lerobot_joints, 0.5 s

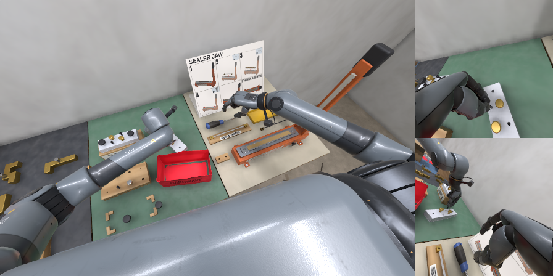R joints -7 64 -15 119 87 -29 -35, 509 -244 177, 27 28 -92, 63 67 39, 24, tips 16 19 123, 26 73 125, 6 44 75, -13 40 67. L joints 35 32 -65 95 19 -83 112, 546 72 71, -7 -24 -97, -73 -65 21, 0, tips 17 -42 123, 24 -53 124, 6 -55 124, -13 -41 60. Torso joints 801. Base. Camera 114 -19 718, 48 -14 -87, -28 -96 0
{"right_j1.pos": -6.6, "right_j2.pos": 64.5, "right_j3.pos": -14.9, "right_j4.pos": 118.9, "right_j5.pos": 87.0, "right_j6.pos": -28.9, "right_j7.pos": -34.7, "right_grip.pos": 25, "right_thumb_x.pos": 16.4, "right_thumb_y.pos": 18.5, "right_thumb_z.pos": 123.5, "right_index_x.pos": 25.9, "right_index_y.pos": 73.5, "right_index_z.pos": 125.1, "right_middle_x.pos": 5.6, "right_middle_y.pos": 43.7, "right_middle_z.pos": 74.9, "right_ring_x.pos": -13.1, "right_ring_y.pos": 40.4, "right_ring_z.pos": 66.6, "left_j1.pos": 34.6, "left_j2.pos": 31.5, "left_j3.pos": -64.5, "left_j4.pos": 94.8, "left_j5.pos": 18.8, "left_j6.pos": -83.3, "left_j7.pos": 112.3, "left_grip.pos": 0, "left_thumb_x.pos": 17.3, "left_thumb_y.pos": -41.7, "left_thumb_z.pos": 122.8, "left_index_x.pos": 24.0, "left_index_y.pos": -52.8, "left_index_z.pos": 123.9, "left_middle_x.pos": 5.6, "left_middle_y.pos": -55.3, "left_middle_z.pos": 124.0, "left_ring_x.pos": -13.4, "left_ring_y.pos": -41.4, "left_ring_z.pos": 60.0, "t1.pos": 800.7, "forward.pos": 0.0, "left.pos": 0.0, "turn_left.pos": 0.0}

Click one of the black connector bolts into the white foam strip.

{"right_j1.pos": -6.6, "right_j2.pos": 64.5, "right_j3.pos": -14.9, "right_j4.pos": 118.9, "right_j5.pos": 87.0, "right_j6.pos": -28.9, "right_j7.pos": -34.7, "right_grip.pos": 24, "right_thumb_x.pos": 16.5, "right_thumb_y.pos": 18.5, "right_thumb_z.pos": 123.5, "right_index_x.pos": 26.0, "right_index_y.pos": 73.5, "right_index_z.pos": 125.1, "right_middle_x.pos": 5.6, "right_middle_y.pos": 43.7, "right_middle_z.pos": 75.0, "right_ring_x.pos": -13.1, "right_ring_y.pos": 40.4, "right_ring_z.pos": 66.7, "left_j1.pos": 34.4, "left_j2.pos": 31.6, "left_j3.pos": -64.6, "left_j4.pos": 94.6, "left_j5.pos": 18.7, "left_j6.pos": -82.9, "left_j7.pos": 112.3, "left_grip.pos": 0, "left_thumb_x.pos": 17.4, "left_thumb_y.pos": -43.2, "left_thumb_z.pos": 122.4, "left_index_x.pos": 24.2, "left_index_y.pos": -52.4, "left_index_z.pos": 123.6, "left_middle_x.pos": 5.6, "left_middle_y.pos": -53.4, "left_middle_z.pos": 122.8, "left_ring_x.pos": -13.5, "left_ring_y.pos": -41.4, "left_ring_z.pos": 60.1, "t1.pos": 800.7, "forward.pos": 0.0, "left.pos": 0.0, "turn_left.pos": 0.0}
